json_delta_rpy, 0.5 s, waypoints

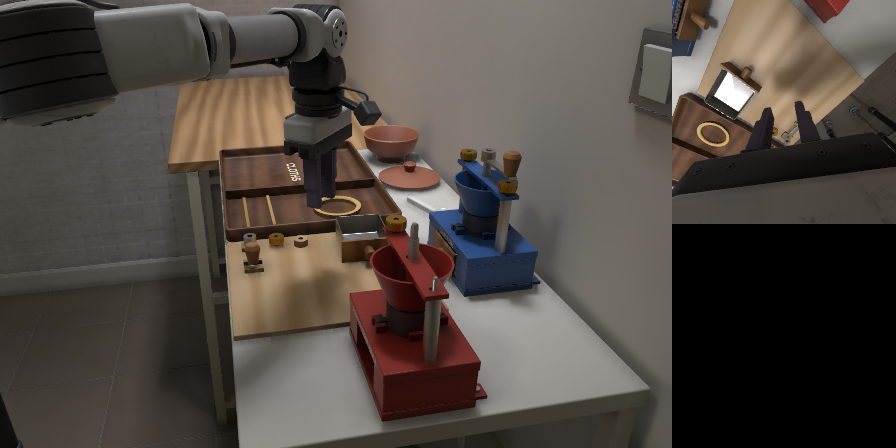R 738 149 998, 1 0 -100, -40 -92 0, 31. Camera 810 -624 1328, -6 90 -44, 100 6 -1

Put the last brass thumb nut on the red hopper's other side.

{"arm": {"position": {"x": -60.5, "y": 73.4, "z": -40.0}, "rotation": {"roll": -0.2, "pitch": 0.1, "yaw": 50.9}}}
